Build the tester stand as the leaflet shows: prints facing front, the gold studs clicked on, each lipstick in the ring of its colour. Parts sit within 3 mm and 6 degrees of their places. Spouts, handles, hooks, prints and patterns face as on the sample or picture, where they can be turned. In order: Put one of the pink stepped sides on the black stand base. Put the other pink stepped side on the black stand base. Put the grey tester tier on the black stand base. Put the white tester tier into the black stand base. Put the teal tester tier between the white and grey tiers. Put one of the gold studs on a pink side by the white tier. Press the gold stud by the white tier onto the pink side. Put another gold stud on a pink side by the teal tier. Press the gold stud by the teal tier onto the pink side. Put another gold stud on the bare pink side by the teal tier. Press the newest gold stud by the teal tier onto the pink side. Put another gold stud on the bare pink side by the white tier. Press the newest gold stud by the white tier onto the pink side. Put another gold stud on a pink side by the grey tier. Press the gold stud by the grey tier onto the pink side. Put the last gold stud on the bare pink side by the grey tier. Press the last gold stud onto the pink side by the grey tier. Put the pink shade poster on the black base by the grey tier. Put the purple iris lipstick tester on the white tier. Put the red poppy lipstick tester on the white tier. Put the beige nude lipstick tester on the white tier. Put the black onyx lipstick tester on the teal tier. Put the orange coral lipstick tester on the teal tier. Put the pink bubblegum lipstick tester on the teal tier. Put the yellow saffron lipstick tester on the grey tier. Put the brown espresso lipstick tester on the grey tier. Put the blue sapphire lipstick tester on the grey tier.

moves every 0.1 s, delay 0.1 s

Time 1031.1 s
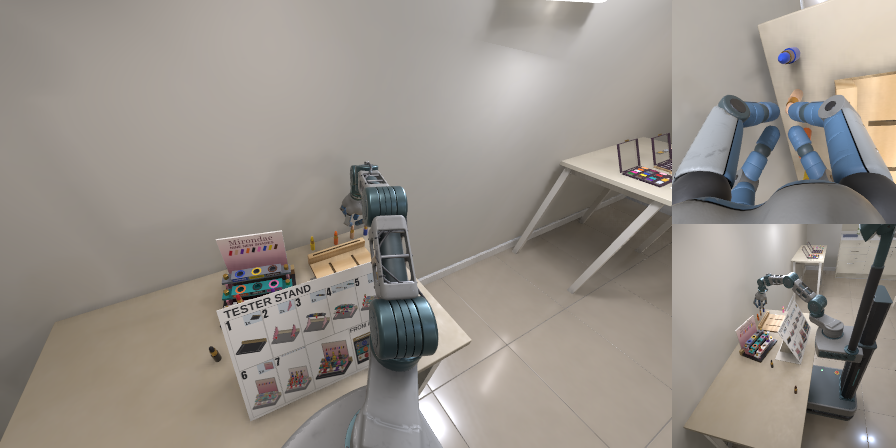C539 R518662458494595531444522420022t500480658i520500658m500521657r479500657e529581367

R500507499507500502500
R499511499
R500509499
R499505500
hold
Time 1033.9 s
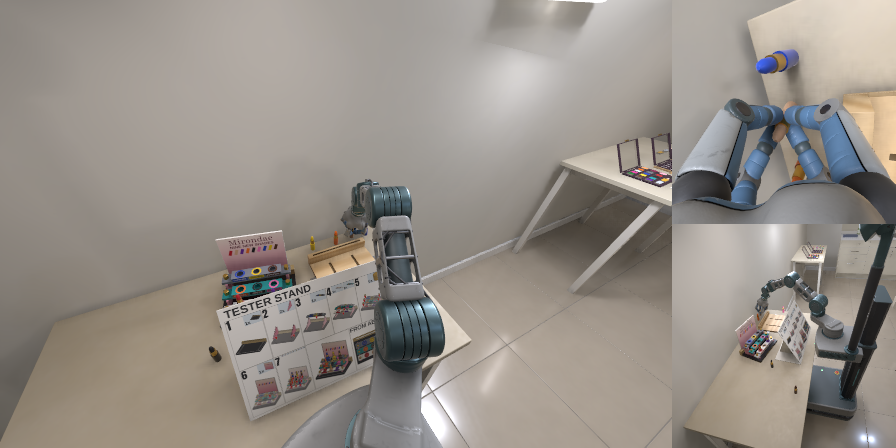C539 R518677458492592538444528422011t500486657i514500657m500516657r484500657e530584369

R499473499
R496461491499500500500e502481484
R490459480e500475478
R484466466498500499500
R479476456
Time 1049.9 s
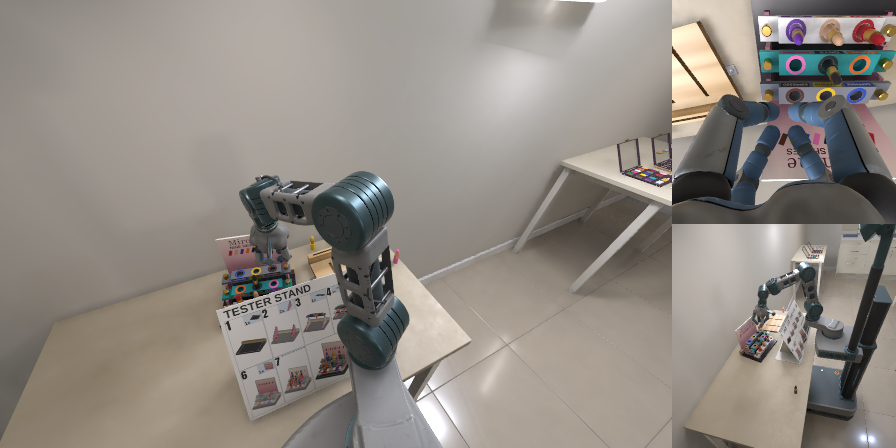C539 R455639388493597524416481552021t500480657i520500658m500520658r480500657e509554324

R546479525499501499500
R545483528
R542490532
R538500537499500500500
R534510541
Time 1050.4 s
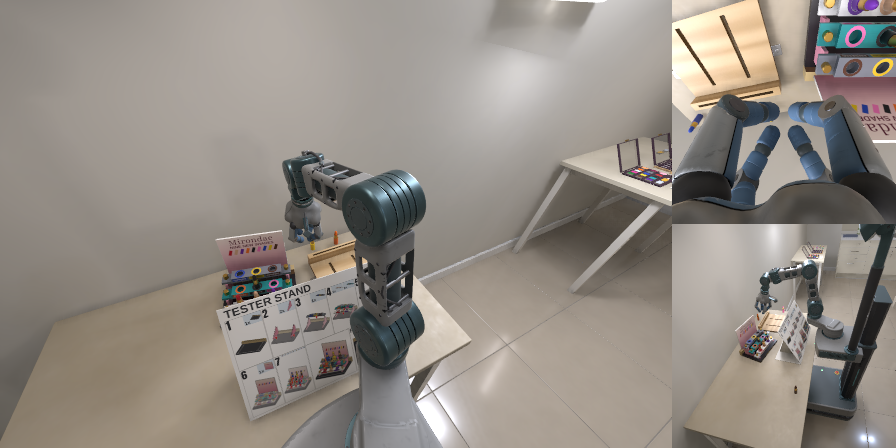C539 R478632403494597523417483552021t500480658i520500658m500520658r480500657e518554328

R527519544
R522525544500501499500
R519529543
R518530544
R518530544500500500500
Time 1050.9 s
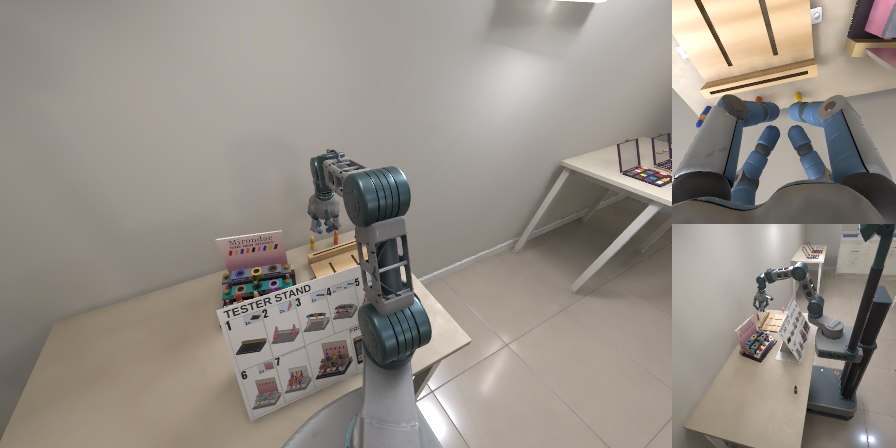C539 R489644423495598521417484553021t500480658i520500658m500520658r480500657e517560342

R517530544
R516530543
R515528540500500500500
R511526529
R506524517
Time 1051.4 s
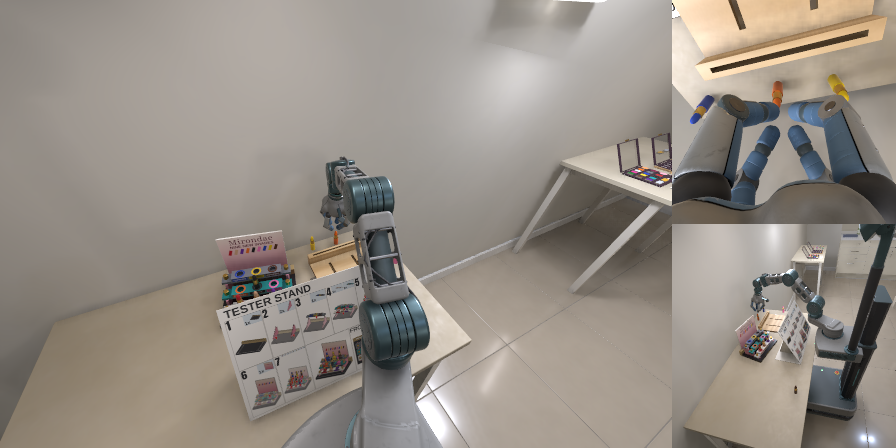C539 R499660446495598519417485553021t500480658i520500658m500520658r480500657e517578365

R500517507
R499511502
R499505500
hold
hold
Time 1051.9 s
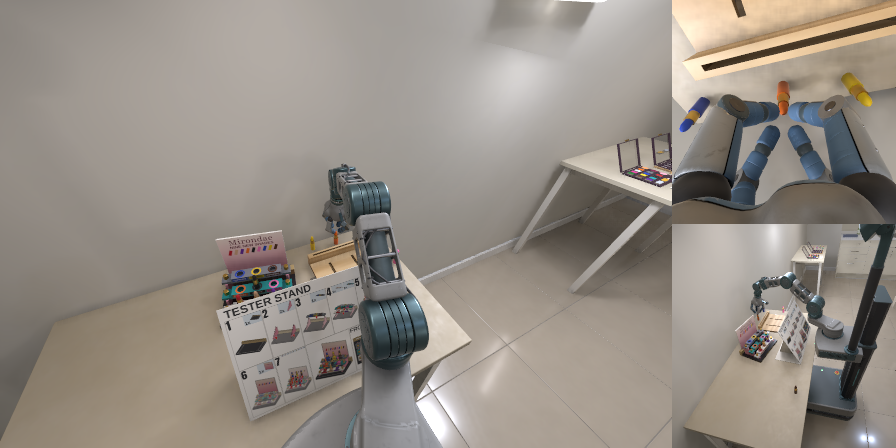C539 R499665448495598520417485553021t500480658i520500658m500520658r480500657e517580367

R499509501500501499500
R500519501
R500524501
R500522501
R500517500
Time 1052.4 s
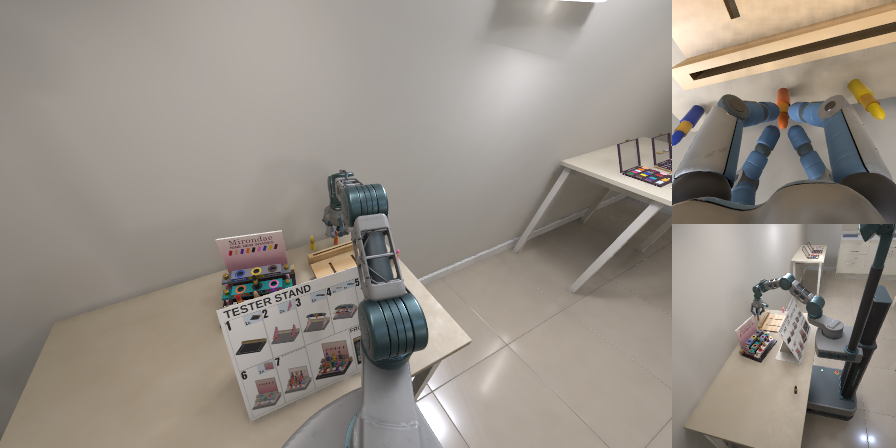C539 R499674448496598520417486554021t500480658i520500658m500520658r480500657e516584369

R500512500
R500506500
hold
hold
Rt500505500i494500500m500494500r505500500
hold
